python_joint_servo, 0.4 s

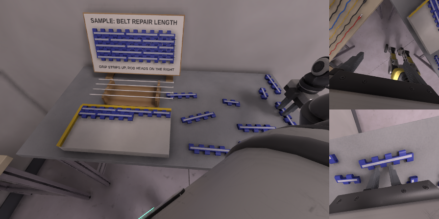R joints 56 110 -100 80 113 -52 84, 146 -668 32, 0 0 -100, -84 55 0, 26. L joints -4 112 42 123 -50 105 -132, 270 300 371, 0 0 -100, 0 -100 0, 110. Torso joints 466. Base. Head -32 51. Camera 105 -40 484, 54 -33 -78, -53 -85 0
right.servo_j([0.975, 1.917, -1.746, 1.396, 1.966, -0.905, 1.470])
right.gripper.move(0.026)
left.servo_j([-0.077, 1.953, 0.726, 2.152, -0.878, 1.835, -2.305])
left.gripper.move(0.110)
torso.move(0.466)
base.move(0.000, 0.000, 0.000)
head.move(-0.554, 0.889)

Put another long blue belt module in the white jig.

right.servo_j([0.974, 1.882, -1.794, 1.373, 1.988, -0.857, 1.460])
head.move(-0.552, 0.889)
